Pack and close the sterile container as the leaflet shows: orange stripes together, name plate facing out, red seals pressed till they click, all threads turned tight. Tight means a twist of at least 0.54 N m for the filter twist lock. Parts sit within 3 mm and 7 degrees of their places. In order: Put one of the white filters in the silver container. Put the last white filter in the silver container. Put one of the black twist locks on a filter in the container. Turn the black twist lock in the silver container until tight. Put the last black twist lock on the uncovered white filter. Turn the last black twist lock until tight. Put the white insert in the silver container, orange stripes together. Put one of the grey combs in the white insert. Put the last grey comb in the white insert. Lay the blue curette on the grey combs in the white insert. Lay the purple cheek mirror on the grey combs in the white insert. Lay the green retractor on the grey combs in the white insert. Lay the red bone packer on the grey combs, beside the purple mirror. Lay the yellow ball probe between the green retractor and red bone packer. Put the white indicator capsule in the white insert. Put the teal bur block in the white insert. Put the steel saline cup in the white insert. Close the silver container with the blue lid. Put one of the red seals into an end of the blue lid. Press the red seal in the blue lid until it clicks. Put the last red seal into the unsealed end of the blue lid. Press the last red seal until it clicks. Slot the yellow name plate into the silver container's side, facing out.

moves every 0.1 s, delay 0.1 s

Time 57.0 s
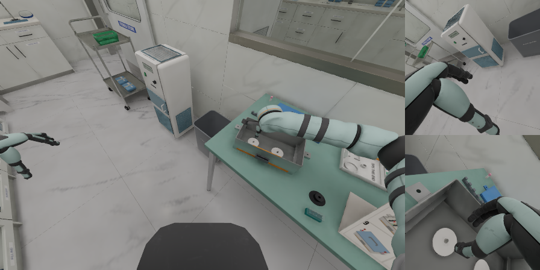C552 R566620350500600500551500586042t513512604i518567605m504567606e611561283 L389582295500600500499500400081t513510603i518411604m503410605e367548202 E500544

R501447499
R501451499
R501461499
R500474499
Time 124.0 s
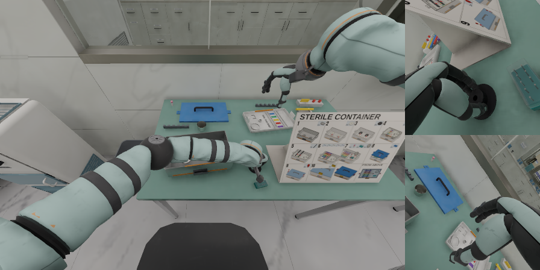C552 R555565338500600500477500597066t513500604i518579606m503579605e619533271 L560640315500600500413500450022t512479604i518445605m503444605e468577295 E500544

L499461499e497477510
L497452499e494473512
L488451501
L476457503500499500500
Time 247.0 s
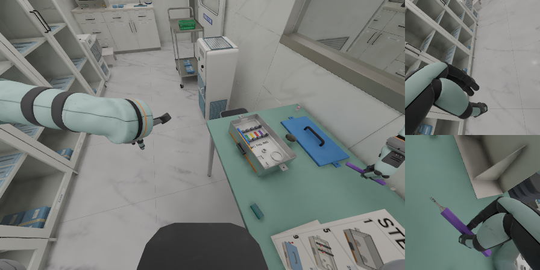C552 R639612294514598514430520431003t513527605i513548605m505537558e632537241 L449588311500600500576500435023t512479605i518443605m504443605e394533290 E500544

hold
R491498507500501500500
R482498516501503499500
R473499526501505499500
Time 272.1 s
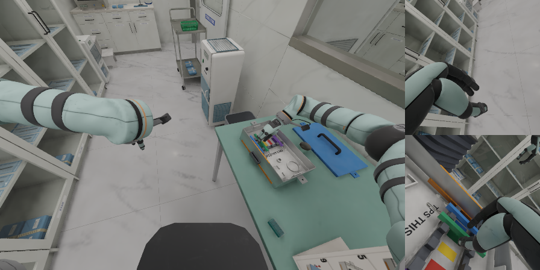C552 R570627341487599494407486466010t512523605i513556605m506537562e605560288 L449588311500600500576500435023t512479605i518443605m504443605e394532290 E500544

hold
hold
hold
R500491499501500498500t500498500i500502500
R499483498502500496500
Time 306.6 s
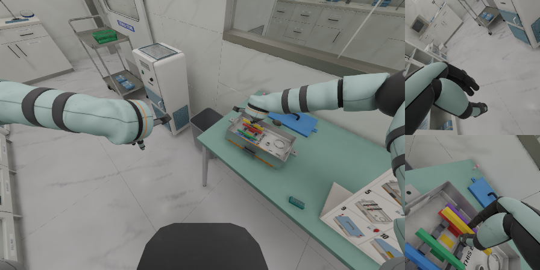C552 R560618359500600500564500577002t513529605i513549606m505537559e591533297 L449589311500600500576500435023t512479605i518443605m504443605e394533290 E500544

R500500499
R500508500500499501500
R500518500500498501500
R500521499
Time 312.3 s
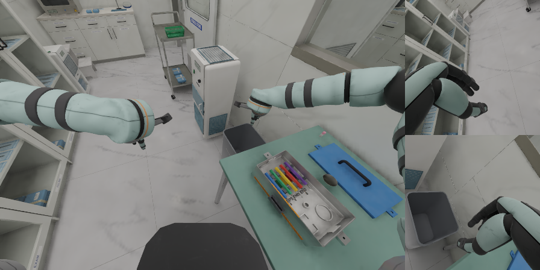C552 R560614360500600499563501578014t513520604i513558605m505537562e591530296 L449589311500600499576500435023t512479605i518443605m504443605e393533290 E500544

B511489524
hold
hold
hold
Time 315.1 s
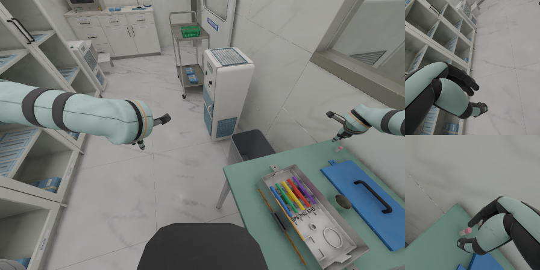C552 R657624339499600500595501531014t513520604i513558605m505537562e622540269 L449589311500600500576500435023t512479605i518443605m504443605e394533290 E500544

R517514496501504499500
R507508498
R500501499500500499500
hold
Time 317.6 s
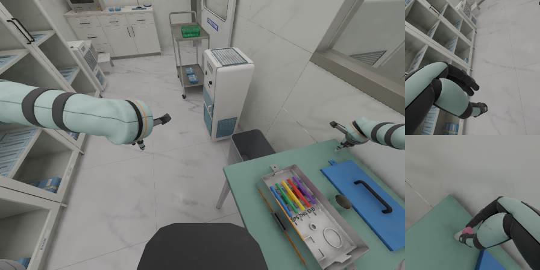C552 R667637337500600500597500526003t513528605i513551606m505537562e620551273 L449589311500600500576500435023t512479605i518443605m504443605e394533290 E500544

Rt500505499i500496499
Rm500500497
hold
hold
hold
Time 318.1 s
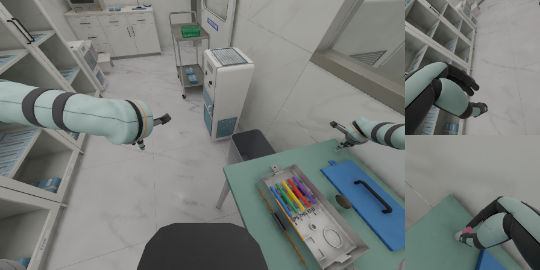C552 R667637337500600500597500526003t513529605i513551606m505537559e620551273 L449589311500600500576500435023t512479605i518443605m504443605e394533290 E500544

hold
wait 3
R498485499
R497471497500501500500
R491462491500506500500
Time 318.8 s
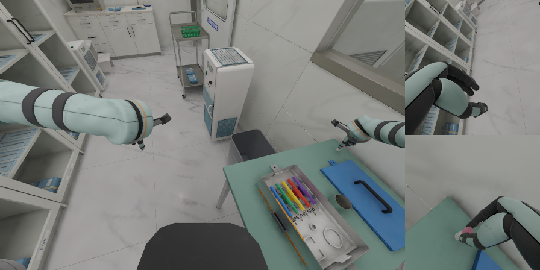C552 R667633337500600500597500526002t513529605i513551606m505537559e620550272 L449589311500600500576500435023t512479605i518443605m504443605e394533290 E500544

R483458483500512500500
R473467471500519500500e505467484 Le501502501
R464479462500526500500
R461488459500530500500
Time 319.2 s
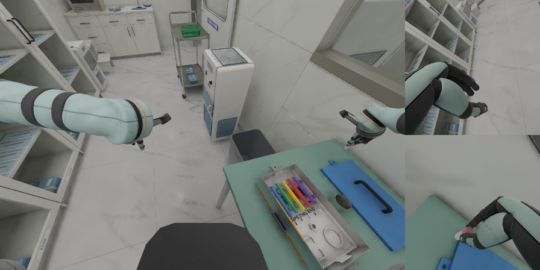C552 R658618328500600501600500504002t513529605i513551606m505537559e624535265 L449588311500600500576500435023t512479605i518443605m504443605e394532290 E500544

R460493459499531501500
R460496458499530501500
R460496457499530501500
R460495457499531501500
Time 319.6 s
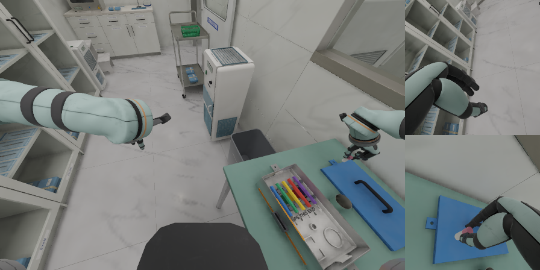C552 R641615310500600502591500459002t513529605i513551606m505537559e625529259 L449588311500600500576500435023t512479605i518443605m504443605e394532290 E500544

R459496458499531500500
R459496458498530500500
R460496458498530501500
R460496458499531501500
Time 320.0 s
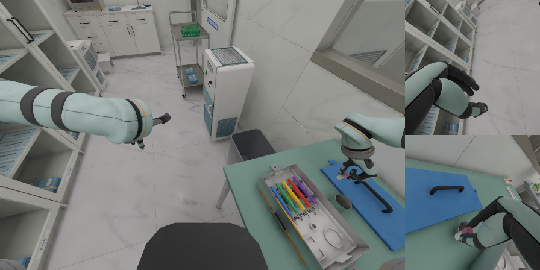C552 R623614292501600501564500423002t513529605i513551606m505537559e627528254 L449588311500600500576500435023t512479605i518443605m504443605e394533290 E500544

R460496457499531501500
R460496458499530501500
R460496458499530501500
R461496459499530501500
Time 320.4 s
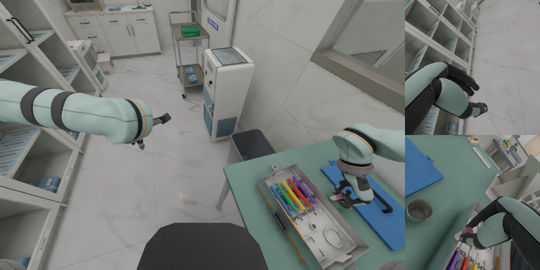C552 R605613274501600501524501403002t513529605i513551606m505537559e629528247 L449588311500600500576500435023t512479605i518443605m504443605e394533290 E500544

R464496462499528501500
R472497470499522501500
R480498479499515501500
R489498489499508501500
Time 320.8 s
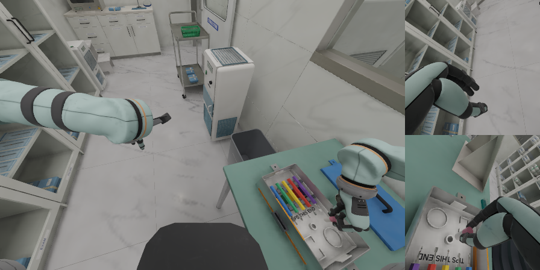C552 R592612260501600501487501401002t513529605i513551606m505537559e630528239 L449588311500600500576500435023t512479605i518443605m504443605e394533290 E500544

R496498496
hold
R500499499
hold
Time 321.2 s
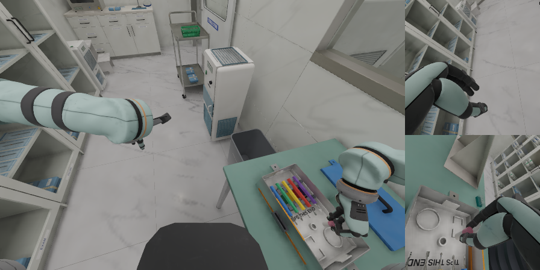C552 R590612259500600500483500401002t513529605i513551606m505537559e630528237 L449588311500600500576500435023t512479605i518443605m504443605e394533290 E500544

hold
R500499499
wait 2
R500509500499500499500
R500519500497500499500
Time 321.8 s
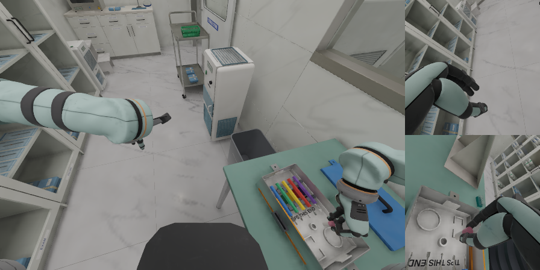C552 R590613259500600500483500401002t513529605i513551606m505537559e630528237 L449588311500600500576500435023t512479605i518443605m504443605e394533290 E500544

R500523500e497505526
R499522499
R499517499
R500512498
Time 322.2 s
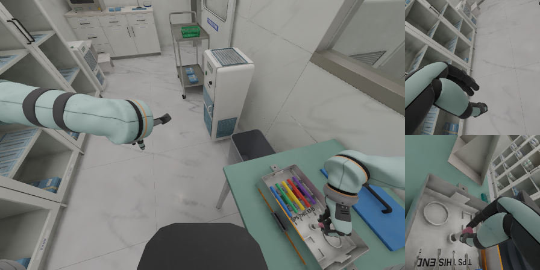C552 R590624259501600497483497401002t513529605i513551606m505537559e629531247 L449589311500600500576500435023t512479605i518443605m504443605e394533290 E500544

R500508498
R499507499
R499504500
hold
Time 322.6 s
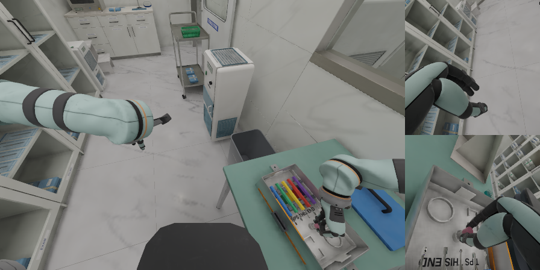C552 R591628259501600497483497401002t513529605i513551606m505537559e629533251 L449589311500600500576500435023t512479605i518443605m504443605e394533290 E500544

hold
hold
Rt500502499i500498499
Rt500501500i500499500
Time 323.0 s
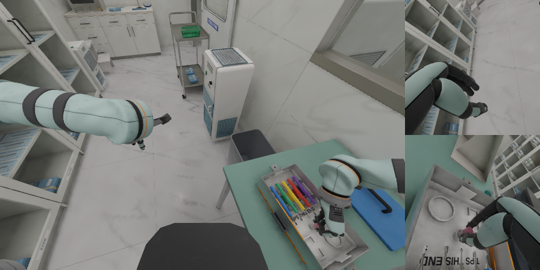C552 R591628259501600497483497401002t513529605i513551606m505537559e629533251 L449589311500600500576500435023t512479605i518443605m504443605e394533290 E500544

Rt500499500i500501500
Rt500498500i500502500
Rt500498500i500503500
Rt500497500i500503500
Rt500493500i500505500m500500501
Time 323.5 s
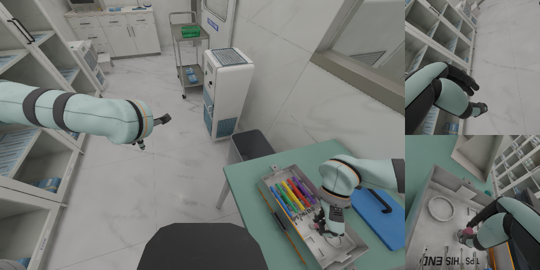C552 R591628259501600497483497401006t513527605i513553606m505537559e629533251 L449589311500600500576500435023t512479605i518443605m504443605e394533290 E500544

Rt500494500i500503500m500500502
Rt500497500
Rm500500502
hold
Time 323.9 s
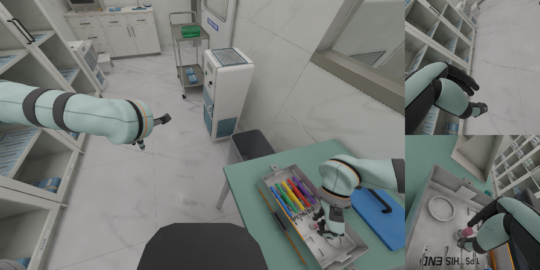C552 R591628259501600497483497401013t513521605i513557606m505537562e629533251 L449589311500600500576500435023t512479605i518443605m504443605e394533290 E500544

hold
R499498499
R499496499
R500493499
R500490499
R499490499
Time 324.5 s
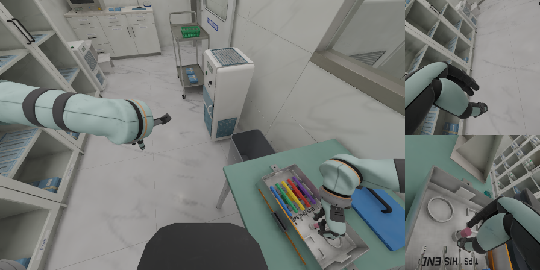C552 R591627259501600497483497401013t513521605i513557606m505537562e629533250 L449589311500600500576500435023t512479605i518443605m504443605e394533290 E500544

hold
hold
hold
R500486499t500496500i500504500
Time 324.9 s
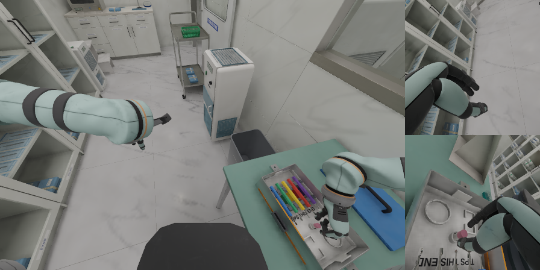C552 R590625259501600497483497401013t513521605i513557606m505537562e629532248 L449589311500600500576500435023t512479605i518443605m504443605e394533290 E500544

R500474498502500500500t500494500i500506500
R499472497
R499476497502500500500
R499485499
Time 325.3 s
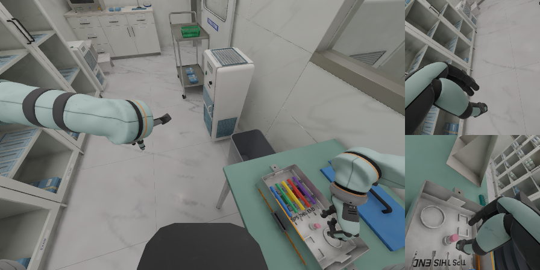C552 R590616259501600499483499401020t512517605i513562606m505537562e630529241 L449589311500600500576500435023t512479605i518443605m504443605e394533290 E500544

hold
hold
hold
B500500499
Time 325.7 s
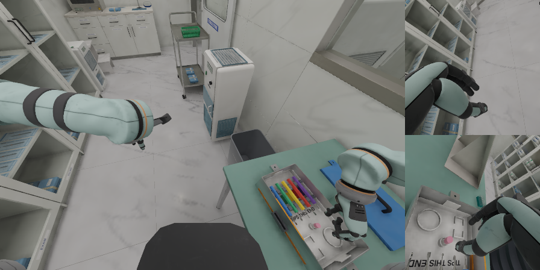C552 R590613259500600500483500401022t512515605i513563606m505537562e630528238 L449589311500600500576500435023t512479605i518443605m504443605e394533290 E500544

B500504491
B499510477
B498517461
R496497498500500500500 B497522448
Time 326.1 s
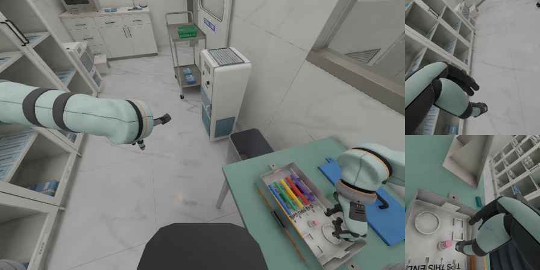C552 R590613259500600500483500401022t512515605i513563606m505537562e629528238 L448589311500600500576500435023t512479605i518443605m504443605e393533290 E500544

R497497498 B497526438
B498528433
R500499500 B498529434
B497526439
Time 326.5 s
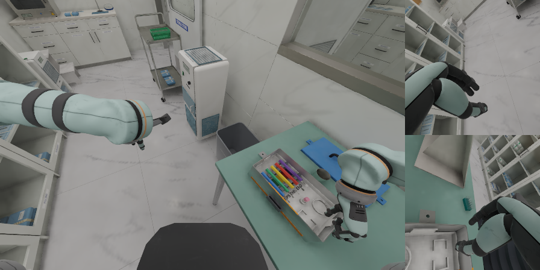C552 R590613259500600500483500401022t512515605i513563606m505537562e630528238 L448589311500600500576500435023t512479605i518443605m504443605e394533291 E500544

B498522448
B499517460
B499510475
B499504489
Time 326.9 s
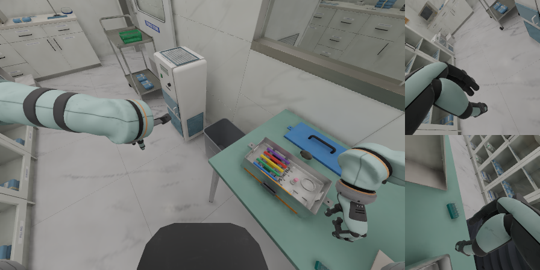C552 R591613259500600500483500401022t512515605i513563606m505537562e631528238 L449589312500600500576500435023t512479605i518443605m504443605e395533291 E500544

B497504489
B494509475
B491515459
B489520446
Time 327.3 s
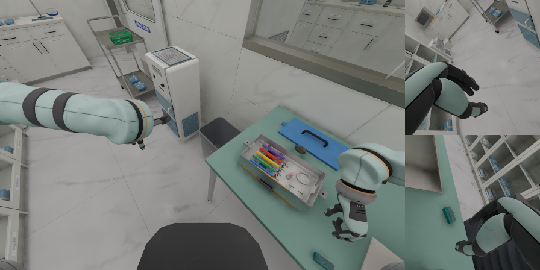C552 R590613258500600500483500401022t512515605i513563606m505537562e629528237 L448589311500600499576500435023t512479605i518443605m504443605e393533289 E500544

B488524438
B487525434
B487524434
B488522439
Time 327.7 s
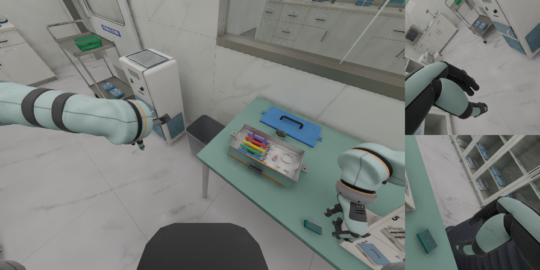C552 R590613259500600500483500401022t512515605i513563606m505537562e631528238 L448589311500600500576500435023t512479605i518443605m504443605e394533291 E500544

B490519448
B492514461
B495509476
hold
